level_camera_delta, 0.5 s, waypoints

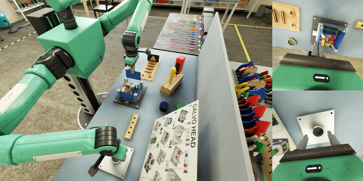R -110 619 146, 0 100 1, -94 0 34, 70. L -36 505 599, 0 100 0, -33 0 -94, 2. Base. Camera 666, -2 75 66, 100 3 0

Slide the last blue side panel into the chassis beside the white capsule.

R500500500 L501511501500500500498 B500500500
